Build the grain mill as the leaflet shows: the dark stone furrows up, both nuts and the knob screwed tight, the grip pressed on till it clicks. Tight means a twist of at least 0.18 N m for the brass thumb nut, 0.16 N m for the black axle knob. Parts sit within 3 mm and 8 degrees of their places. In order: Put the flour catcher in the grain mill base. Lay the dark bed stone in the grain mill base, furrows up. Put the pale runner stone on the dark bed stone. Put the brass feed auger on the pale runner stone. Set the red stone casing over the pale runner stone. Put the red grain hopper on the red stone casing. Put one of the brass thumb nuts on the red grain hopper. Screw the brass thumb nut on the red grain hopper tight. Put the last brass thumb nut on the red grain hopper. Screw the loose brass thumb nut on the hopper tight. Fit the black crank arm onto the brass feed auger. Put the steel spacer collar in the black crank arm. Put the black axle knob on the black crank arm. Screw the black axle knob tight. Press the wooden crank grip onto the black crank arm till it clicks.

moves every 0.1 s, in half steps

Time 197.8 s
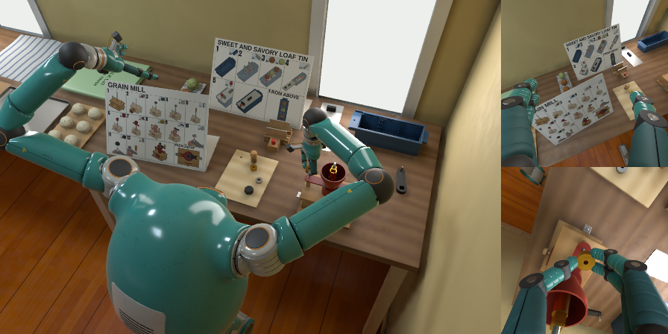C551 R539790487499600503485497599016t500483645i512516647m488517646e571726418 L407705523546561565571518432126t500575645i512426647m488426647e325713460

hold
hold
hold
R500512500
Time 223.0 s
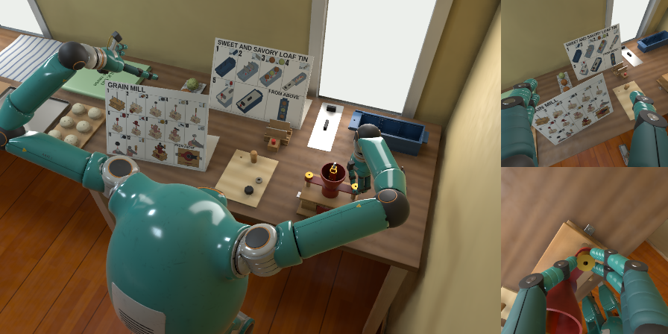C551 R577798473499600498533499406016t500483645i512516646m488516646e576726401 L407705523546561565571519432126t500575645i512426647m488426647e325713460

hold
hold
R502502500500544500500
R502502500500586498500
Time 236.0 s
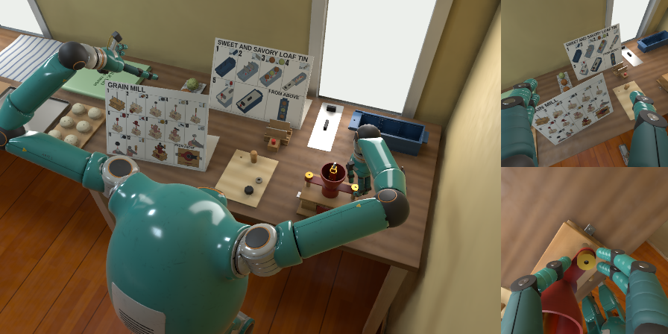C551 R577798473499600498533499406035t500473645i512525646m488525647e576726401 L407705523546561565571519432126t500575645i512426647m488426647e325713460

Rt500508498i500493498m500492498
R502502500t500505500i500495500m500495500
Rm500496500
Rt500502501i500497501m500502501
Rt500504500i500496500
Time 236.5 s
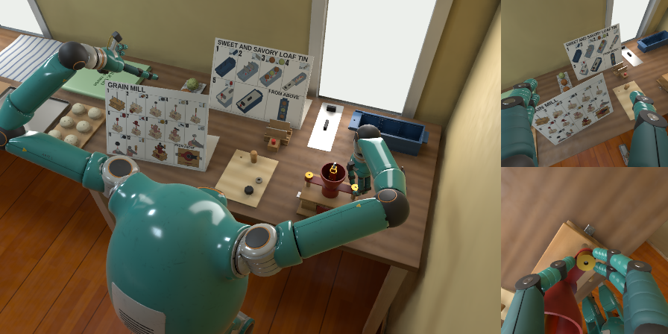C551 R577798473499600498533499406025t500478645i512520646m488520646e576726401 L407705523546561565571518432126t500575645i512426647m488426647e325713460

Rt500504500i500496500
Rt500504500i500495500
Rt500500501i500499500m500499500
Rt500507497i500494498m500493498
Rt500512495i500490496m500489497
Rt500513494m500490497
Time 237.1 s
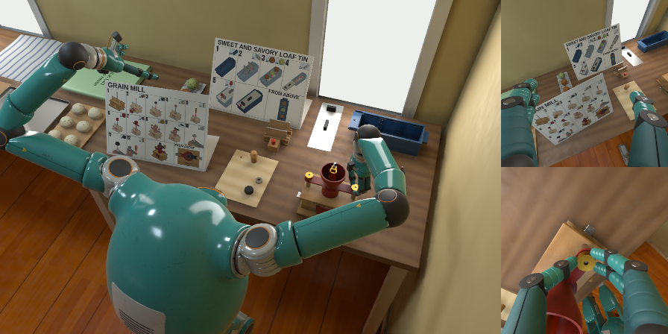C551 R577799473499600498533499405018t500483645i512516646m488519646e576726401 L407705523546561565571518432126t500575645i512426647m488426647e325713460

R500500500500522500500t500515493i500488495m500489496
R500500500500564500500
R500500500500594498500t500515494i500487495m500488496e498492500
R500498500500602498500t500517493i500486495m500487496
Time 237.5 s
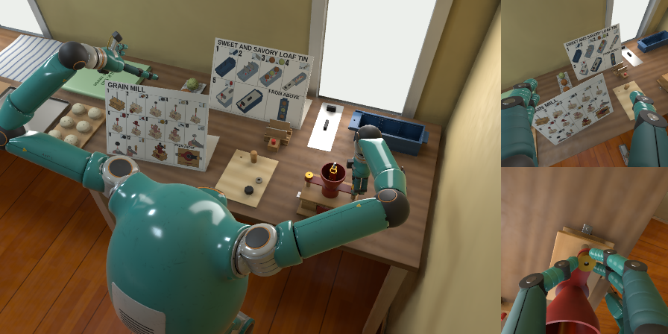C551 R578799473499600499492499400015t500484644i512514646m488518646e576725401 L407705523546561565571519432126t500575645i512426647m488426647e325713460

R498498500500604500500t500519492i500485495m500485495
R496500500500606500500t500522490i500484494m500482494e498490500
R496500502500582500500
R491498505500540500500i500488495m500479492
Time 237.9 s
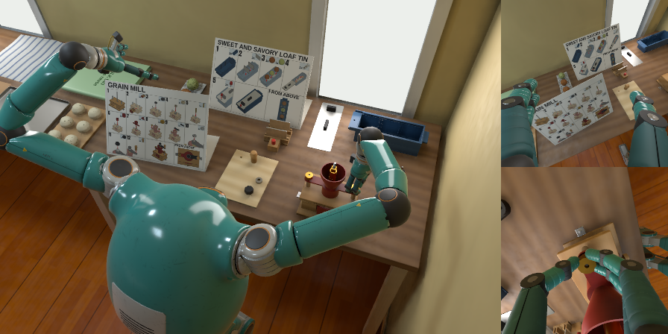C551 R579799472498600500429499429012t500485644i512509645m488520646e576723400 L407705523546561565571519432126t500575645i512426647m488426647e325713460

Rt500521490i500491496
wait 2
R491496509t500511495i500496498m500488496
Rt500500499i500499500m500499500
Rt500498500i500501500m500501500
Rt500498500i500503500m500502500
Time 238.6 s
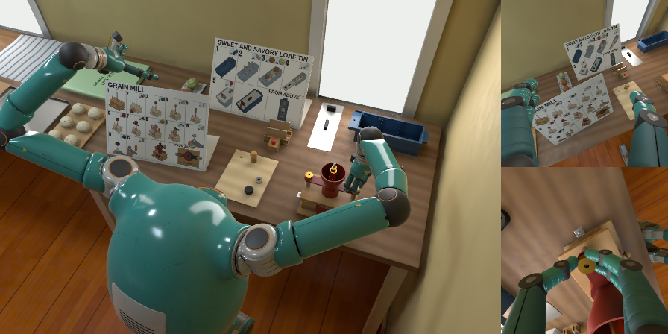C551 R578799472498600499425498433015t500483644i512509645m488521647e576723400 L407705523546561565571519432126t500575645i512426647m488426647e325713460

R491496509t500497500i500504500m500503500
Rt500492501i500514501m500508500
Rt500491501i500520501m500508500
Rt500493501i500522502m500504500
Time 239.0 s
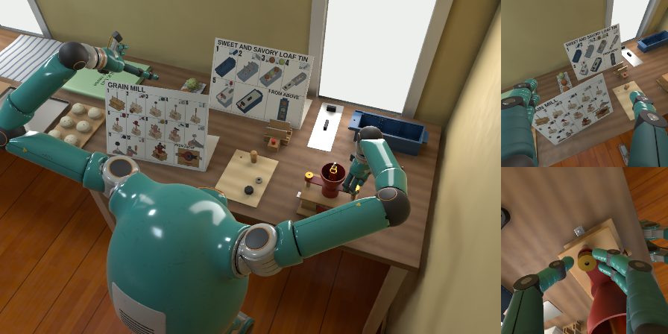C551 R578798473498600500426499433034t500475645i512523646m488529647e576723400 L407705523546561565571519432126t500575645i512426647m488426647e325713460

Ri500516501m500499500
R500494500t500495500i500506500m500501499
R504470498500498500500t500493500i500502500m500504500
R508448497500494500500
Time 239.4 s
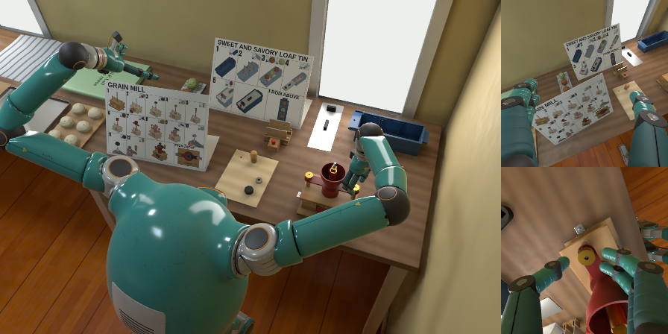C551 R578794473498600500426499432046t500469645i512532646m488531647e575722400 L407705523546561565571519432126t500575645i512426647m488426647e325713460

R523460490502470500500
R538486484502446500500
R548504479500436500500
R552506479500432500500
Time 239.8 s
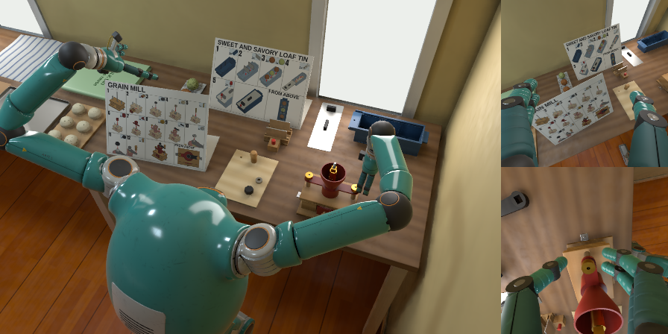C551 R586791469498600500458499409049t500467645i512533646m488532647e576722397 L407705523546561565571518432126t500575645i512426647m488426647e325713460

R550506479502432500500
R548506479502432500500e503506488
R548506479502432498500e501500488
R548504481502432498500
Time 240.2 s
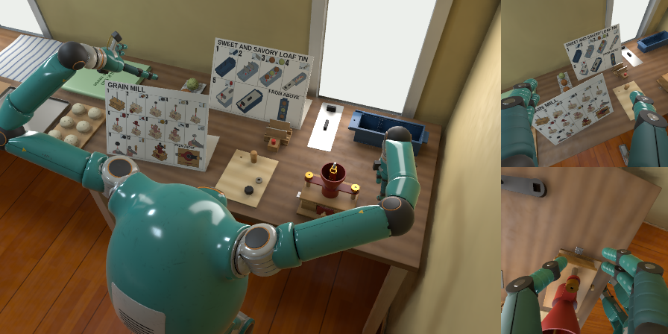C551 R597792465499600501508501400049t500467645i512533646m488532647e577724394 L407705523546561565571518432126t500575645i512426647m488426647e324713459

R550506479500434500500
R550506479500434500500
R550506479500432500500
R548506479500432498500
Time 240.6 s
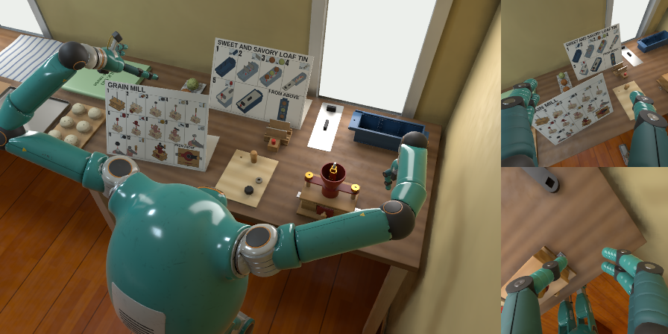C551 R608793460499600500555500416049t500467645i512533646m488532647e578726393 L407705523546561565571518432126t500575645i512426647m488426647e325713460

R548506481502432498500
R546506481502436500500
R529504489500460500500
hold
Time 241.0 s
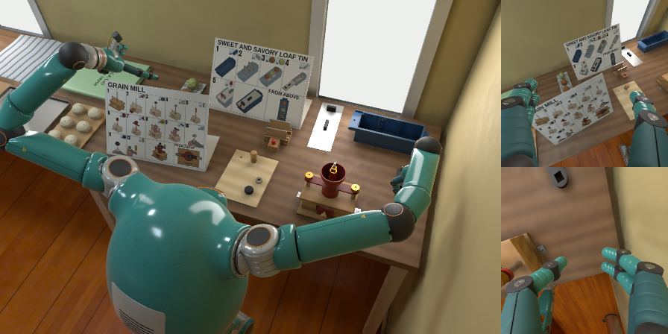C551 R616794457500600500581500442049t500467645i512533646m488532647e578729393 L407705523546561565571519432126t500575645i512426647m488426647e325713460

hold
hold
hold
B500500501
B504495509
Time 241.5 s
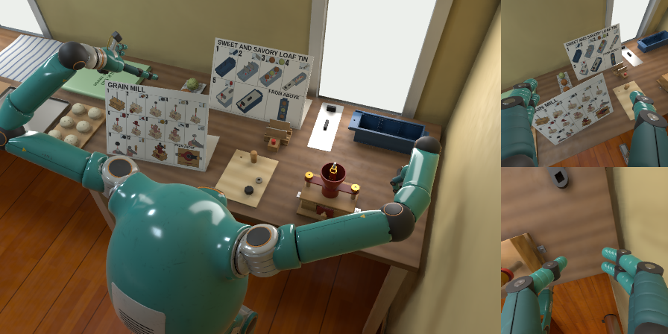C551 R616794457500600500581500442049t500467645i512533646m488532647e578729393 L406705523546561565571518432126t500575645i512426647m488426647e324713459

B510487523
B515479537
R508506501 B518475544
B518476543
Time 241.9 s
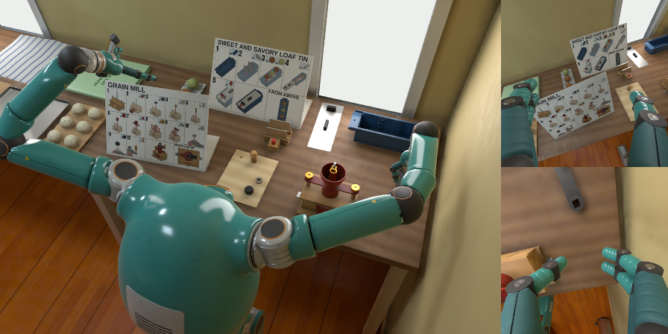C551 R619794475500600500586500450049t500467645i512533646m488532647e588729408 L405705520539561569577518440126t500575645i512426647m488426647e329713449

B514481534
B508490518
hold
hold
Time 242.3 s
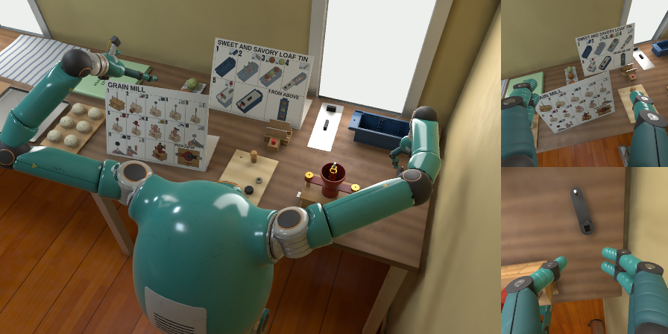C551 R621795487500600500590500455049t500467645i512533646m488532647e594729418 L404705518535561571581519445126t500575645i512426647m488426647e333713442

hold
hold
hold
hold
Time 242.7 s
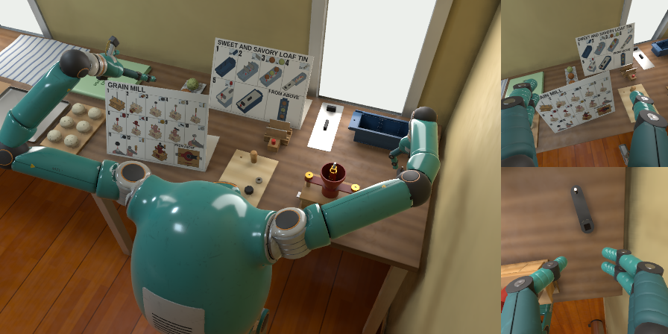C551 R621794487500600500589500455049t500467645i512533646m488532647e594729418 L404705518535561571581518445126t500575645i512426647m488426647e333713443

hold
R500506502
R511544511
R520584520
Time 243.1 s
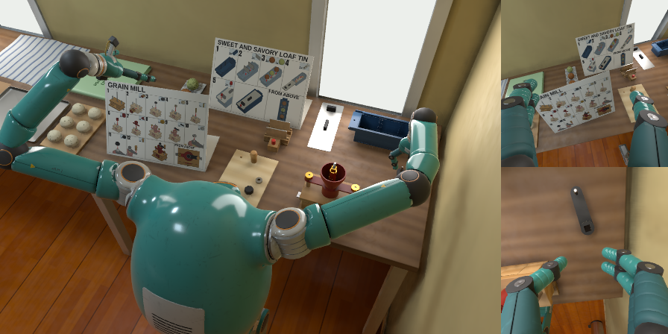C551 R622798488500600500589500455049t500467645i512533646m488532647e594731419 L404705518535561571581518445126t500575645i512426647m488426647e333713442

R524602525
R524594525
R515558514
R504520504
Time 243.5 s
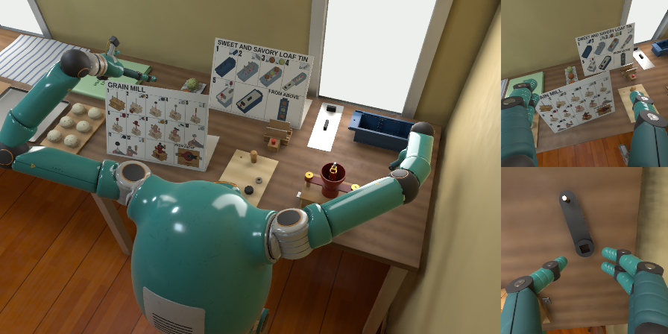C551 R626816492500600499589500455049t500467645i512533646m488532647e592742428 L404705518535561571581518445126t500575645i512426647m488426647e333713443

R500500500
hold
hold
hold
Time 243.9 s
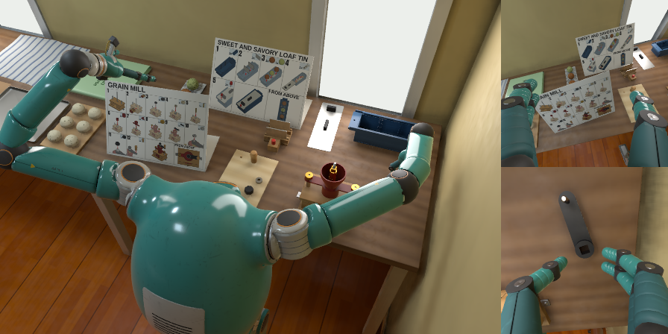C551 R626817492500600500589500455049t500467645i512533646m488532647e592742428 L404705518535561571581518445126t500575645i512426647m488426647e333713442

R500526502500498500500
R500550502
R500554500500498500500
R502540500t500504500i500496500m500495500
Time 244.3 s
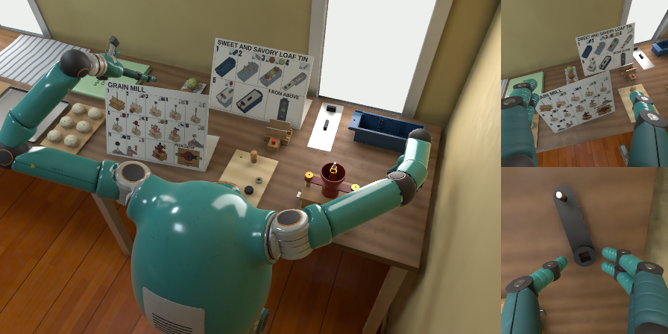C551 R626825492500600500590500456049t500467645i512533646m488532647e591746430 L404705518535561571581518445126t500575645i512426647m488426647e333713443

R500524500t500505500
R500512500t500505500i500495500m500495500
Rt500505500i500496500m500495500
Rt500505500i500496500m500495500
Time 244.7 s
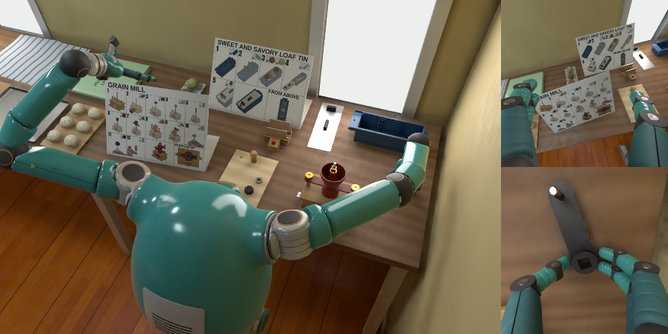C551 R626828492500600500590500456038t500472645i512528646m488527647e591748431 L404705518535561571581518445126t500575645i512426647m488426647e333713442

Rt500505500i500496500m500495500
Rt500502500i500496500m500495500
Rt500499500i500496500m500499500
Ri500496501
Ri500496501
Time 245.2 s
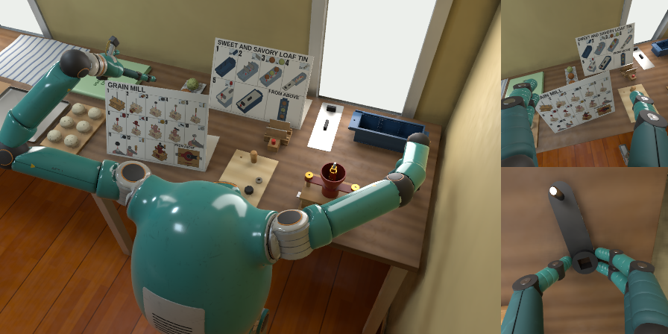C551 R626828492500600500590500457032t500474646i512523646m488523647e591748431 L404705518535561571581518445126t500575645i512426647m488426647e333713443

Rt500505499i500498500m500495499
Rt500515496i500492497m500488497
Rt500523492i500485494m500483494
Ri500485494
R500498500t500515494i500489496m500487495
R500488500
